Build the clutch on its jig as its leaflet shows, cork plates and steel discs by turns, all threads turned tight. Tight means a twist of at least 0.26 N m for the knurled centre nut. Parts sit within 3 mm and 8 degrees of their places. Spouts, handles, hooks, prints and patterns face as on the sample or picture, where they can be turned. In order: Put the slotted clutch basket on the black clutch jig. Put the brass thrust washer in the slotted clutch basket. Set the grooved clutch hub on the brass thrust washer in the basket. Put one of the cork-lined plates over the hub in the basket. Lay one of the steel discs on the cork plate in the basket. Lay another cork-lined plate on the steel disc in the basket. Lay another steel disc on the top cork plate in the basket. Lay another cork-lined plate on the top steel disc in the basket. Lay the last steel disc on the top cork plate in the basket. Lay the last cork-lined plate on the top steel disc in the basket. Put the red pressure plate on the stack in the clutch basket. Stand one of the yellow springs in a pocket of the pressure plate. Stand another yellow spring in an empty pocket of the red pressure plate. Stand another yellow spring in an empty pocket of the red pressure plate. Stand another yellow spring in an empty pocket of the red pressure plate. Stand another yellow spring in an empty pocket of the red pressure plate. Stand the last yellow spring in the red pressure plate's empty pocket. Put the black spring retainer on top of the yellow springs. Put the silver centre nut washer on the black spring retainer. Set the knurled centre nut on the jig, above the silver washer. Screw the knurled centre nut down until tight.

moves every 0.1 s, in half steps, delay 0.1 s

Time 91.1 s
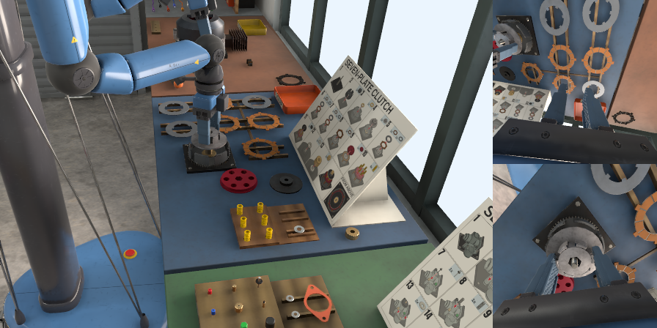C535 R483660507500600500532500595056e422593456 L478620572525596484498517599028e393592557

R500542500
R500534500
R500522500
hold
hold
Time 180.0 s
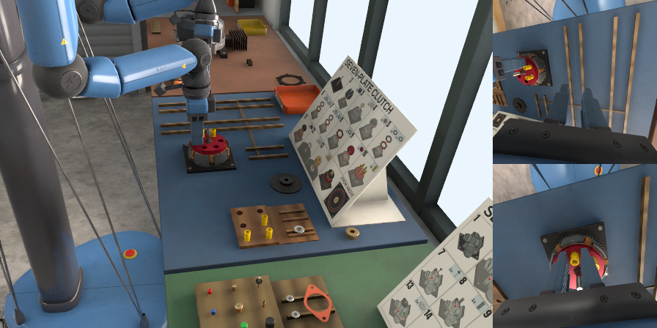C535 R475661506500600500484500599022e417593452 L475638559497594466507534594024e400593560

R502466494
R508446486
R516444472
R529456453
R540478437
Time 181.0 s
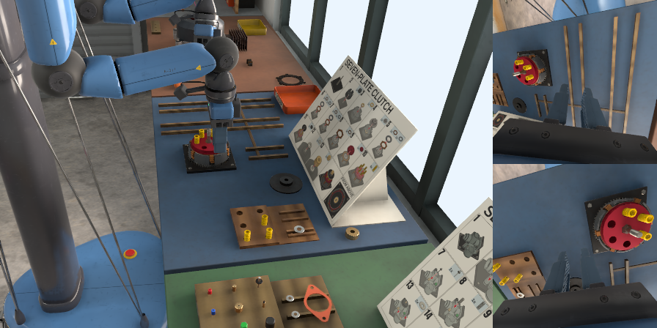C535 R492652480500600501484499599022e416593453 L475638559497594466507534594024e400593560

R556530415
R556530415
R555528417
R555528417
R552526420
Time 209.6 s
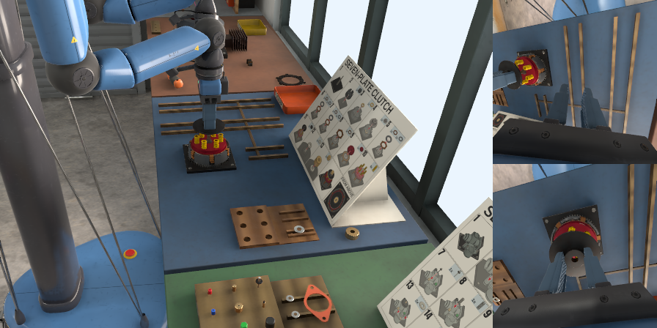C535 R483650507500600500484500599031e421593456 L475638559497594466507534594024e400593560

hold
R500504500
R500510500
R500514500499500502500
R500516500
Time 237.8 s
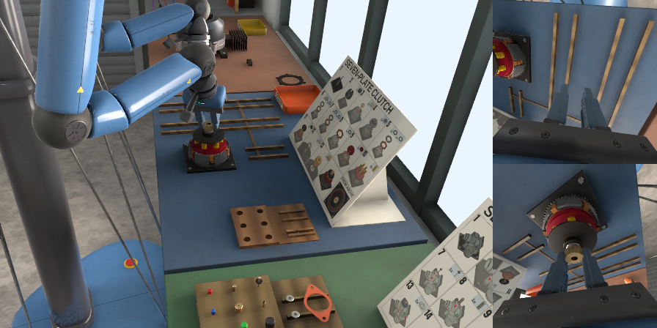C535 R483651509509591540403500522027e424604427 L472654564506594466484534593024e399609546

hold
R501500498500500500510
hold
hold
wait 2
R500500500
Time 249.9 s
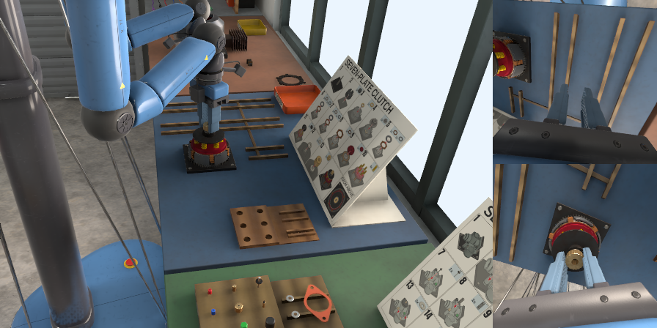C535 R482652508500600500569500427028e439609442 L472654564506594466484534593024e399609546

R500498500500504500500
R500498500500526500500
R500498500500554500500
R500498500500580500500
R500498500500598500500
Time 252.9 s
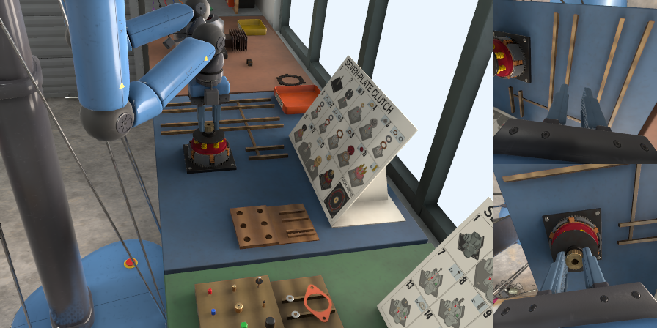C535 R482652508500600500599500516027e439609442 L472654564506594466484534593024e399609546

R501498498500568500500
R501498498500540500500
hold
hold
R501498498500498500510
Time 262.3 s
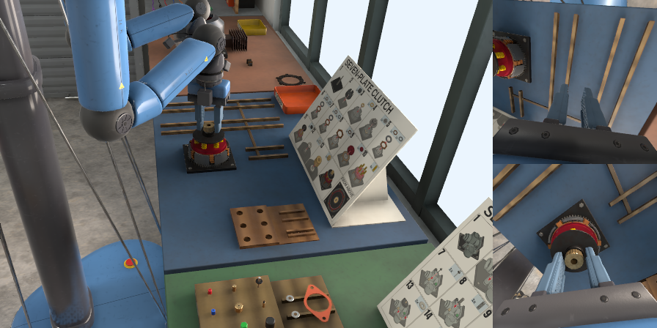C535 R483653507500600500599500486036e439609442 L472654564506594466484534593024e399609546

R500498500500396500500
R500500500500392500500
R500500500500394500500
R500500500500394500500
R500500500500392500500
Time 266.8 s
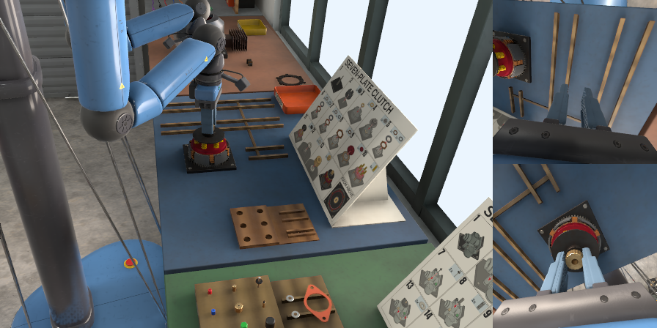C535 R483653507500600500477500403027e439609442 L472654564506594466484534593024e399609546

R500500500500608500500
R500500500500606500500
R500500500500606500500
R500500500500608500500
R500500500500608500500
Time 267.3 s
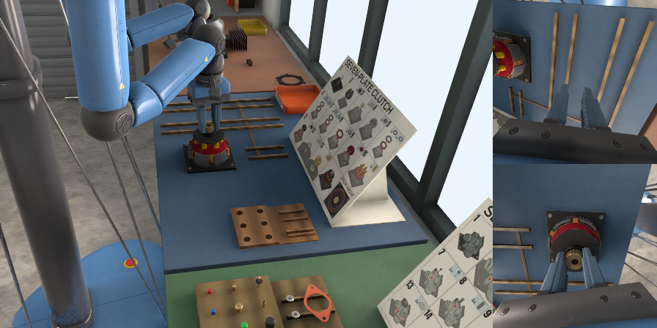C535 R482653507500600500405500470027e439609442 L472654564506594466484534593024e399609546

R502500501500606500500
R502500501500608500500
R502500501500608500500
R502500501500606500500
R502500501500606500500
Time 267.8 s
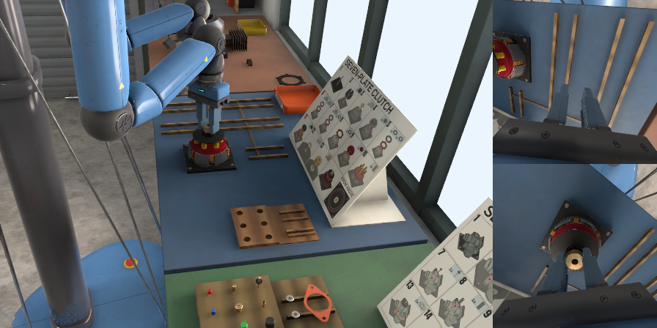C535 R482653507500600500425500566027e439609442 L472654564506594466484534593024e399609546

R502500501500608500500
R502500501500608500500
R502500501500608500500
R503500499501608498500
R503500499500608500500
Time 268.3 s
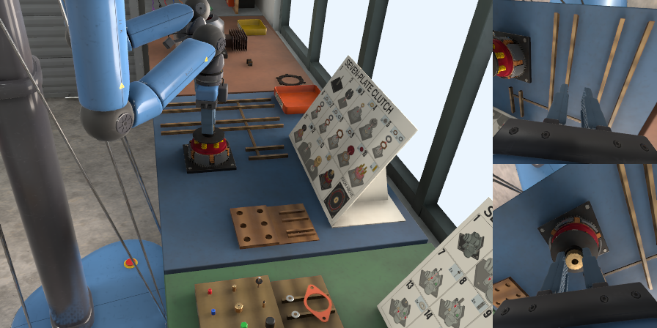C535 R482653507500600500518500598027e439609442 L472654564506594466484534593024e399609546

R503500499500608500500
R503500499500606500500
R503500499500606500500
R503500499500608500500
R503500499500608500500
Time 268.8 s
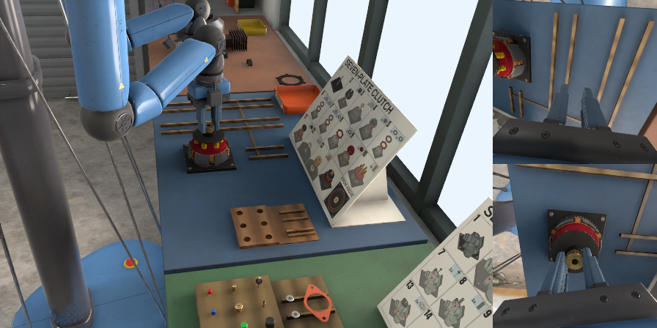C535 R482653508500600500597500526027e439609442 L472654564506594466484534593024e399609546

R501500498500598500500
R501500498500580500500
R501500498500554500500
R501500498500524500500
hold
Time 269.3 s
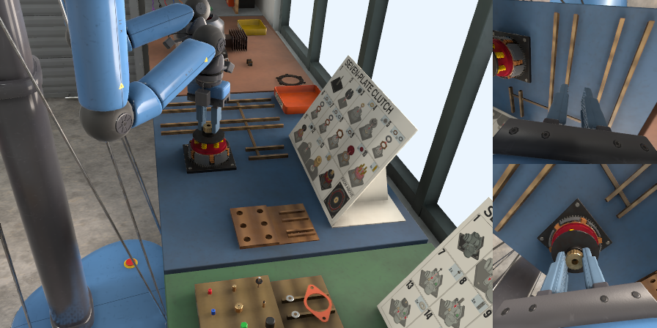C535 R482653508500600501594500465027e439609442 L472654564506594466484534593024e399609546

hold
R501500498500500500510
hold
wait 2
R501500498500498500500
R500498500
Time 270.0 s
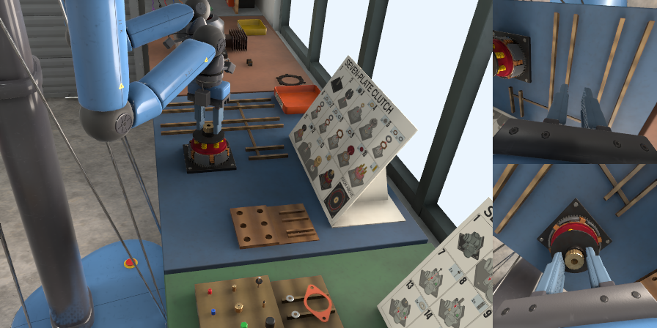C535 R483653507500600501593500464037e439609442 L472654564506594466484534593024e399609546

R500498500500496500500
R499500502500474500500
R500500500500448500500
R500500500500424500500
R500500500500408500500
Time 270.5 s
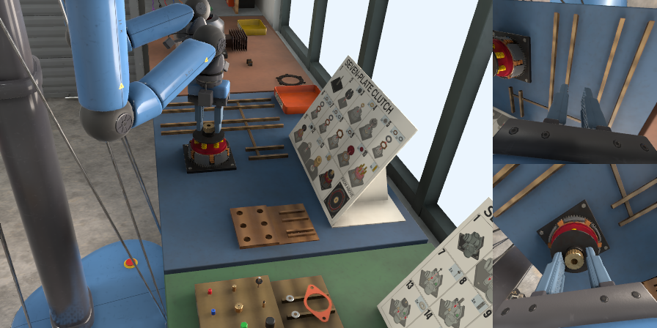C535 R483653507500600500600500500037e439609442 L472654564506594466484534593024e399609546

R500500500500402500500
R500498500500400500500
R500498500500398500500
R500500500500400500500
R498500499500400500500
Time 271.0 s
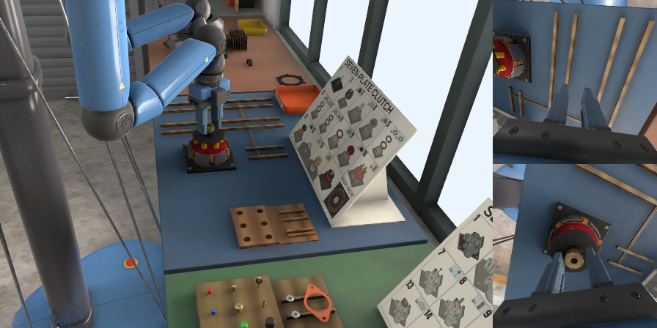C535 R483653507500600500557500582037e439609442 L472654564506594466484534593024e399609546

R498500499500400500500
R500500500500400500500
R500500500500400500500
R500500500501400498500
R500500500501398498500
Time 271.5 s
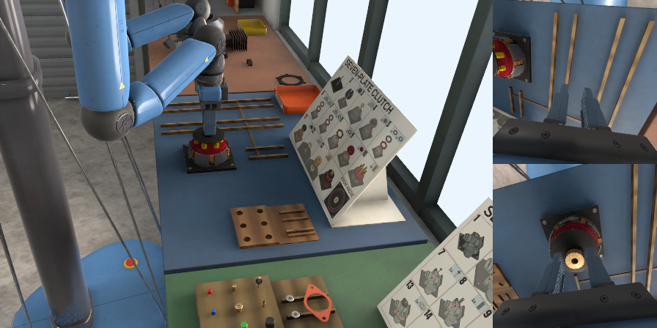C535 R483653507500600500475500597037e439609442 L472654564506594466484534593024e399609546

R500498500500398500500
R500498500500400500500
R500500500500400500500
R500500500500400500500
R500500500500400500500
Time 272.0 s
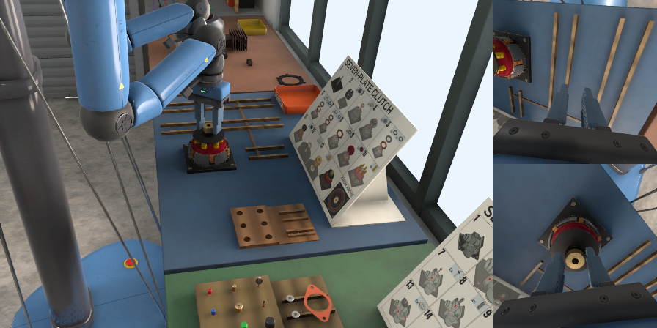C535 R483653507500600501406500534037e439609442 L472654564506594466484534593024e399609546

R500500500498400499500
R500500500498400499500
R500500500500400500500
R498500499500400500500
R498498499500402500500
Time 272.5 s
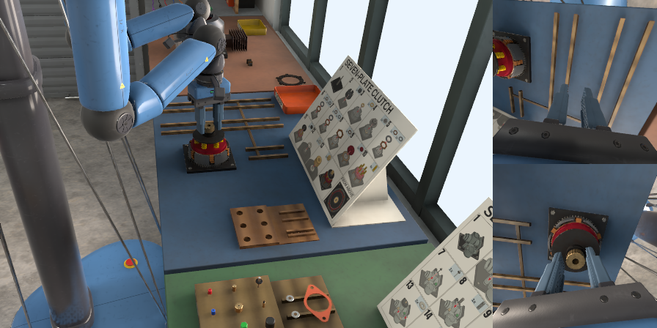C535 R483653508500600500418500442037e439609442 L472654564506594466484534593024e399609546

R500498500500416500500
R500500500500436500500
R500500500500464500500
hold
hold
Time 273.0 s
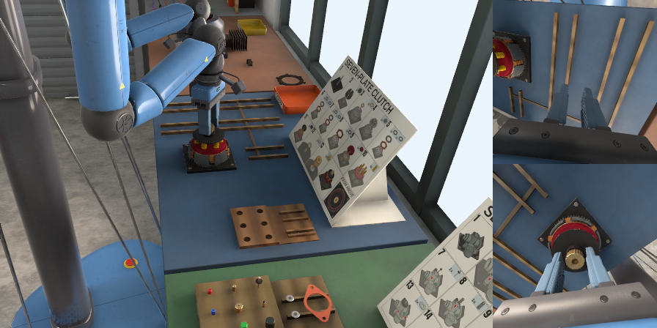C535 R482653507500600500464500407037e439609442 L472654564506594466484534593024e399609546

R500500500500500500463
hold
hold
hold
hold
hold
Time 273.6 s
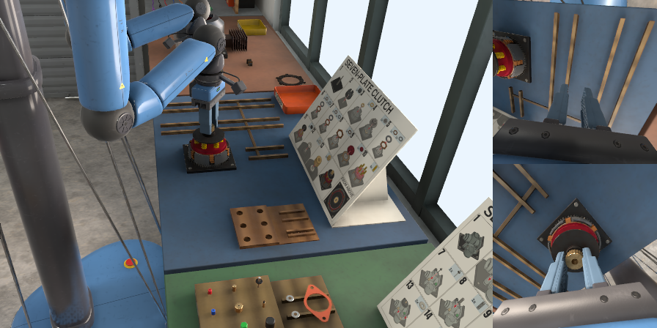C535 R482653507500600500464500407027e439609442 L472654564506594466484534593024e399609546

R500500500500504500500
R500500500502526501500
R500500500502552501500
R500500500500576500500
R500500500500592500500
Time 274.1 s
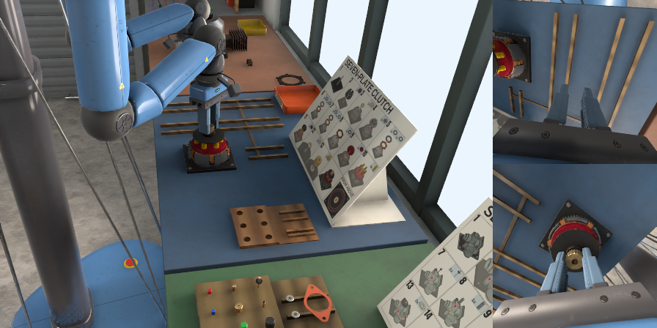C535 R482653507500600500440500420027e439609442 L472654564506594466484534593024e399609546

R500500500500598500500
R500500500500600500500
R500500500500600500500
R500500500500600500500
R500500500500602500500
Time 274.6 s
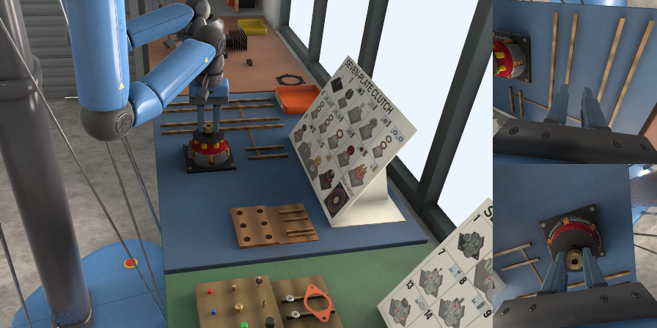C535 R482653507500600500400500502027e439609442 L472654564506594466484534593024e399609546

R502500501500602500500
R502500501500600500500
R502500501500600500500
R502500501500600500500
R502500501500600500500
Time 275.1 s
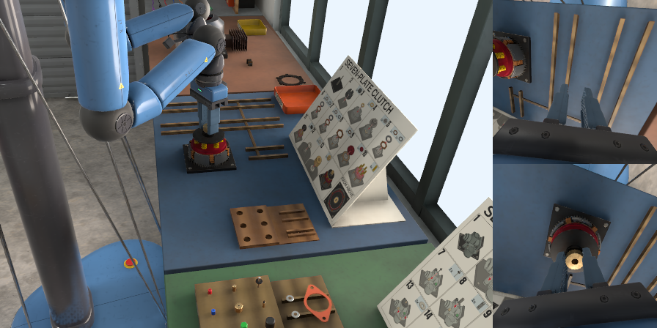C535 R482653507500600500445500583027e439609442 L472654564506594466484534593024e399609546

R502500501500600500500
R502500501500598500500
R503500499500584500500
R500500500500564500500
R498500499500536500500
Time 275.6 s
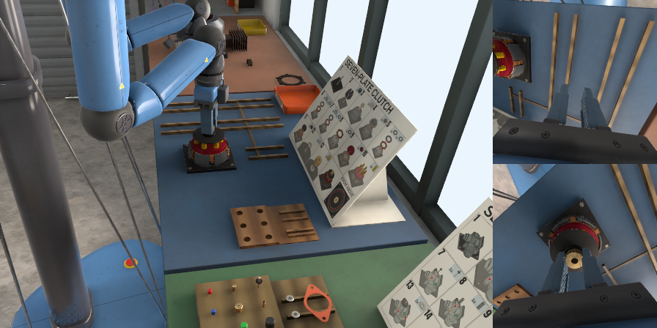C535 R483653507500600500527500596026e439609442 L472654564506594466484534593024e399609546

R500500500500514500500
hold
hold
R500500500500504500524
hold
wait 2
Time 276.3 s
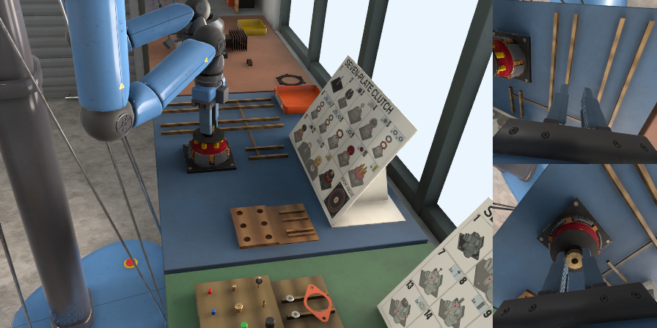C535 R483653507500600500536500593026e439609442 L472654564506594466484534593024e399609546

hold
hold
hold
hold
R500492500
R500482500
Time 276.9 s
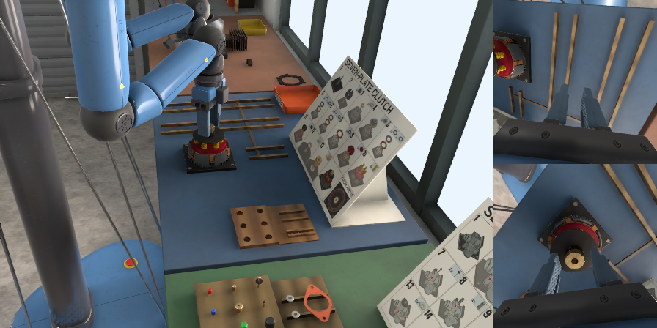C535 R483653507500600500537500593050e439609442 L472654564506594466484534593024e399609546

R501468498
R503452497
R514452488500492500500
R527468477500480500500
R537486468500472500500
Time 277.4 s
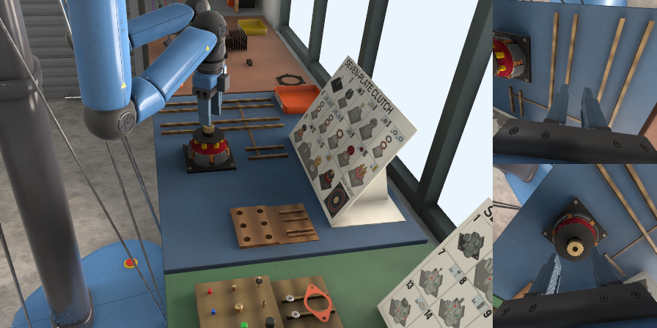C535 R485643505500600500533500594050e440609444 L472654564506594466484534593024e399609546

R545496461500466500500
R548500458500464500500
R549500456499466497500
R549500456499466497500
R548500458498464499500
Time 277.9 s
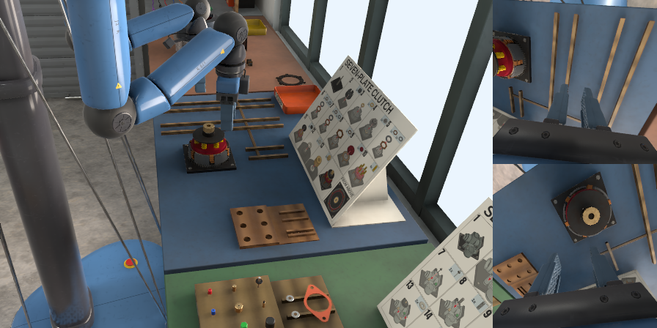C535 R496642496500600501505499600050e439609445 L472654564506594466484534593024e399609546

R542500463498470499500
R531500474500480500500
R517500486500488500500
R507500494
hold
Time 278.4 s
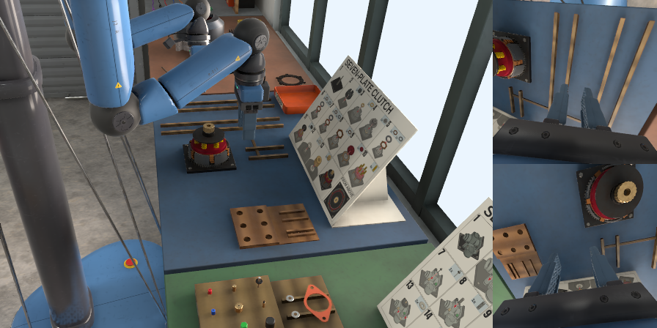C535 R506642487500600501481499598050e442609448 L472654564506594466484534593024e399609546

hold
hold
hold
hold
hold
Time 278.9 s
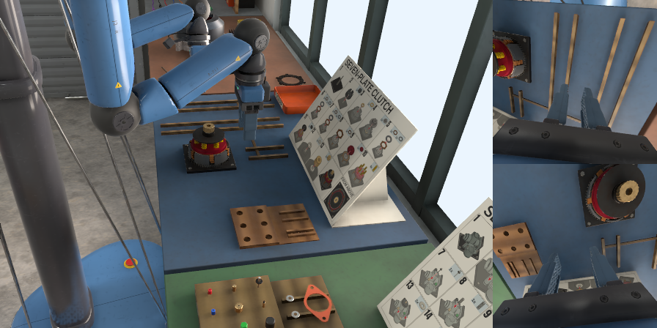C535 R506642487500600501481499598050e442609448 L472654564506594466484534593024e399609546

hold
hold
hold
hold
hold
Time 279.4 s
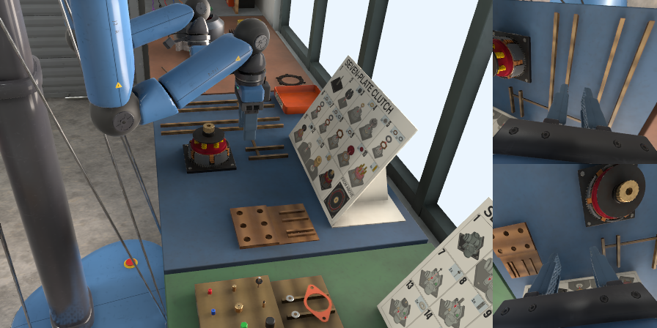C535 R506642487500600501481499598050e442609448 L472654564506594466484534593024e399609546

done
